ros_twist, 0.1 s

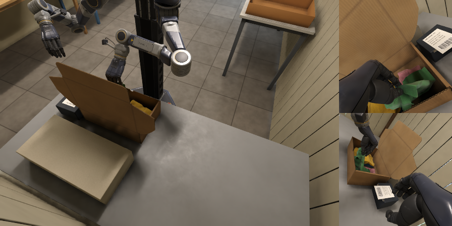R 409 -244 1013, 19 25 -95, 58 75 31, 40, tips 15 20 124, 21 74 126, 4 74 125, -13 75 122, -28 77 109. L 422 68 931, 9 -1 -100, -100 0 -9, 0, tips 17 -40 125, 21 -53 126, 2 -46 125, -13 -47 122, -28 -49 109. Base. Camera 956 582 1642, -55 -21 -81, -40 92 4

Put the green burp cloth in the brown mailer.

right_twist: {linear: {x: 0.000, y: 0.000, z: 0.000}, angular: {x: 0.00, y: 0.00, z: 0.00}}
right_gripper: {position: 0.040}
right_thumb: {thumb_x: 0.000, thumb_y: 0.000, thumb_z: 0.000}
right_index: {index_x: 0.000, index_y: 0.000, index_z: 0.000}
right_middle: {middle_x: 0.000, middle_y: 0.000, middle_z: 0.000}
right_ring: {ring_x: 0.000, ring_y: 0.000, ring_z: 0.000}
right_little: {little_x: 0.000, little_y: 0.000, little_z: 0.000}
left_twist: {linear: {x: -0.015, y: 0.006, z: -0.042}, angular: {x: 0.00, y: 0.48, z: 0.00}}
left_gripper: {position: 0.000}
left_thumb: {thumb_x: 0.000, thumb_y: 0.000, thumb_z: 0.000}
left_index: {index_x: 0.000, index_y: 0.000, index_z: 0.000}
left_middle: {middle_x: 0.000, middle_y: 0.000, middle_z: 0.000}
left_ring: {ring_x: 0.000, ring_y: 0.000, ring_z: 0.000}
left_little: {little_x: 0.000, little_y: 0.000, little_z: 0.000}
cmd_vel: {linear: {x: 0.000, y: 0.000}, angular: {z: 0.00}}
